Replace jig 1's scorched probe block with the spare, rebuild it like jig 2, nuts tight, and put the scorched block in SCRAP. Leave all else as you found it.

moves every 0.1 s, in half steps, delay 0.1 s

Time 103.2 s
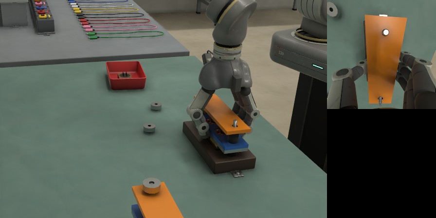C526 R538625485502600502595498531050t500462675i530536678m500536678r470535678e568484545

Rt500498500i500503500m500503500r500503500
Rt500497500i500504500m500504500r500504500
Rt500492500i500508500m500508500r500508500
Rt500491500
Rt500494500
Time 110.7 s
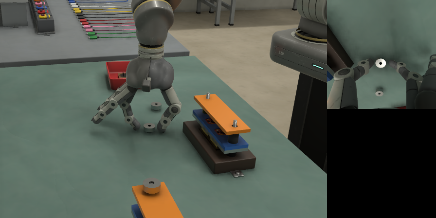C526 R497633505500600500401500512038t500468675i530624657m500529678r470625657e558494537

Rt500504501m500495500
Rm500495500
Rt500504500m500495500
Rt500505500m500495500
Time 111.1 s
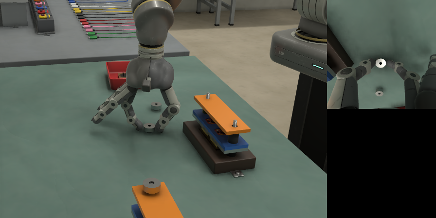C526 R497633505500600500401500512029t500472676i530624657m500523678r470625657e558494537

Rt500505500m500495500
Rt500502499m500497499
Rt500505498i500496503m500491497r500497502
Rt500509497i500493506m500484494r500493506
Rt500511496i500493506m500482493r500493506
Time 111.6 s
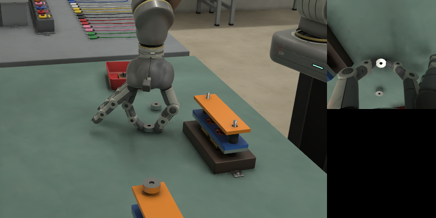C526 R497633505500600500401500512024t500474676i530624658m500521678r470624657e558494537

Rt500512496i500492506m500482493r500492506
R500500500i500492506r500492506
R500492500i500492506r500492506
R500480500i500492505r500492505
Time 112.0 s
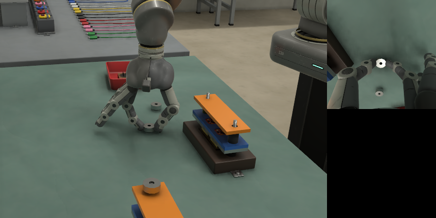C526 R497634505500600500401500512022t500474676i530614665m500520678r470615665e558494537

R505458497500486500500i500492505r500492505
R516434489500466500500i500492505r500492505
R527426479500444500500i500492505r500492505
R538436471500420500500
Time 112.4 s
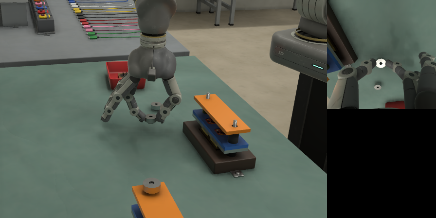C526 R498624504500600500400500500022t500474676i530605672m500520678r470605671e563489540

R545452466500408500500
R546464465502406499500
R544470465502404499500
R544476465502404499500
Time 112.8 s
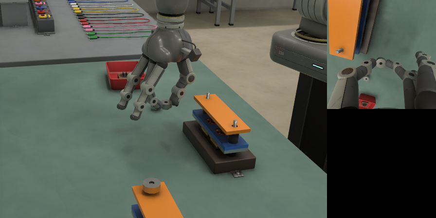C526 R508613497499600500422499437022t500474676i530599675m500520678r470600675e570483545

R544478465500404500500
R546480465499404498500
R546478465500406497500
R544478465502406499500
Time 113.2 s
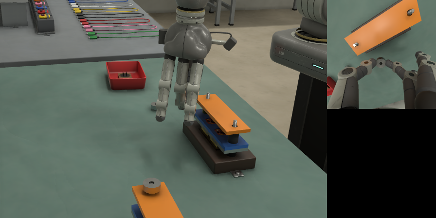C526 R518608489500600500486500401022t500474676i530599675m500520678r470599675e573481548

R545478464500404500500
R545480464500404500500
R545480466500404500500
R545478466499406498500
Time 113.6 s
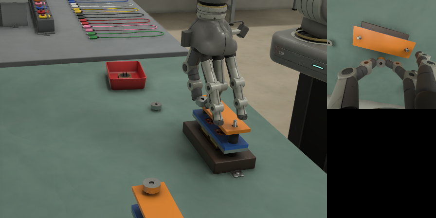C526 R528603481499600500557500418022t500474676i530599675m500520678r470599675e576479549

R544480465499406498500
R545484464500406500500
R540496467500412500500
R535512473502426499500
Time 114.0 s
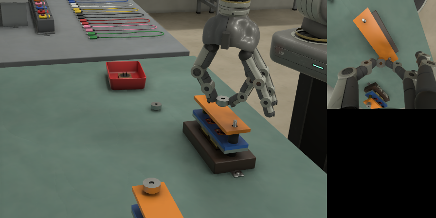C526 R538599473500600500598500478022t500474676i530599675m500520678r470599675e577479549

R522524482500450500500
R511528492
R504520499499496498500
hold
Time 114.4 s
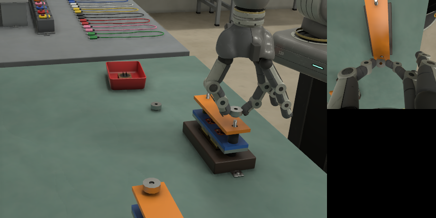C526 R544603469500600500599500517022t500474676i530599675m500520678r470599675e574481547

hold
hold
hold
hold
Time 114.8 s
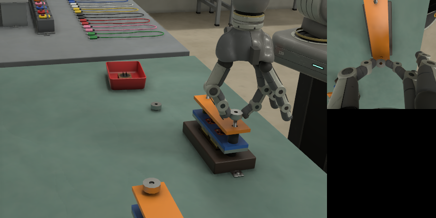C526 R544604469500600500598500517022t500474676i530599675m500520678r470599675e573481547

R500500500
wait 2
R500502500
R501504502
R501506502
R501508502
R500508500
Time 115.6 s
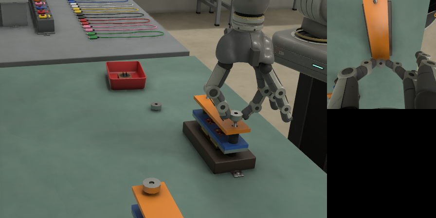C526 R544605469500600500599500517022t500474676i530599675m500520678r470599675e572482547

R500508500
R500508500
R500508500
hold
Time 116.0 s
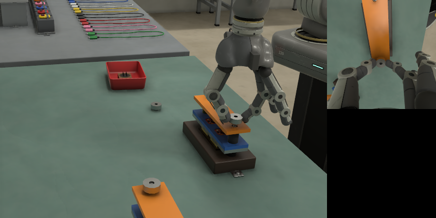C526 R544607469500600500599500517022t500474675i530599675m500520678r470599675e572482546

R498502501
hold
hold
R500502500501516502500
R499502498501534502500
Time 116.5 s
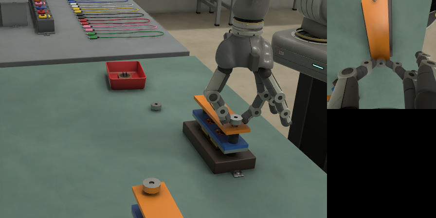C526 R544607469500600500599500515022t500475675i530599675m500520678r470599675e571482546

R499502498500556500500
R499502498500576500500
R499502498500582500500
R499502498500578500500
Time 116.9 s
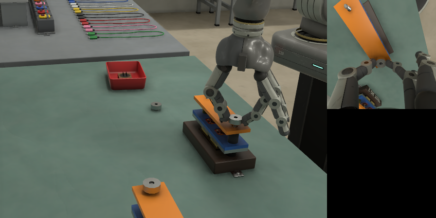C526 R544607469500600500595500469022t500475675i530599675m500520678r470599675e574482544

R499502498500548500500
R499502498500518500500
hold
hold
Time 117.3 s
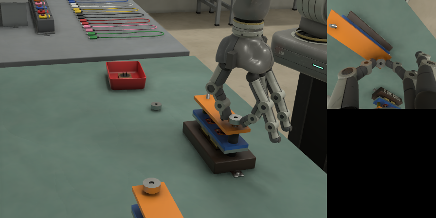C526 R544607469500600500582500442022t500475675i530599675m500520678r470599675e576481543

R500500500
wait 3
Rt500510497m500485494
Rt500504499m500494498
Rt500499500m500501500
Rt500498500m500502500
Rt500497500m500503500
Rt500496500m500503500
Rt500495500i500511494m500506500r500510494
Rt500497500i500518488r500517489
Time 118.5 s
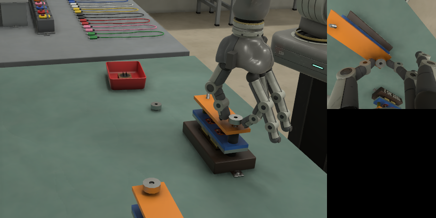C526 R544607469500600500582500442030t500470676i530599675m500524678r470600675e576481543

Rt500499500i500517488m500504500r500519487
Ri500509493r500513490
Ri500507494r500510492
R519498503
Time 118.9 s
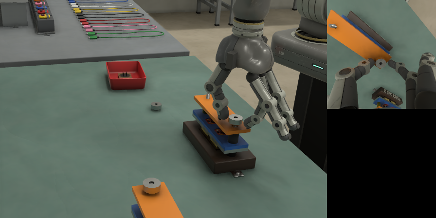C526 R544607469500600500582500442037t500468676i530613667m500529678r470619662e576481543

R545498508r500504496
R559498500i500507495
R559500483r500501499
R541500454t500505499
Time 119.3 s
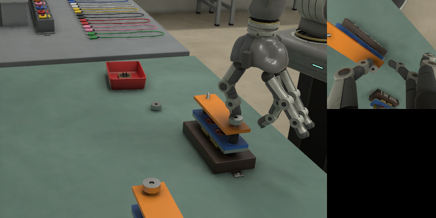C526 R553607470500600500581500442041t500465677i530615665m500529678r470623658e580479544

R518500434t500506499i500505496
R479500442i500505496
R446502467t500502500i500505496
R440500501t500499500i500505495
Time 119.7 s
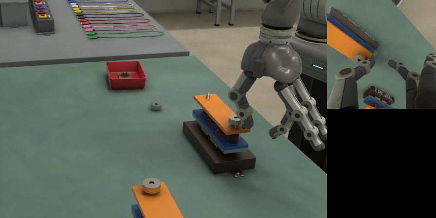C526 R553607458500600501582500442035t500470676i530620661m500529678r470625657e578482537

R450500530
R476498546
R498500553
R524502549t500499500
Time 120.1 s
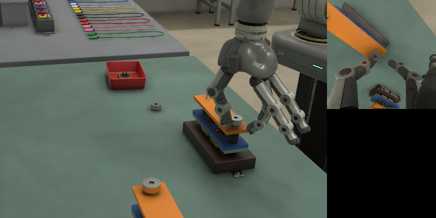C526 R544607464500600500582500443037t500468676i530624657m500529678r470624657e574483540

R544500532t500501500
R555500508t500503500
R557500484
R544500455t500506499
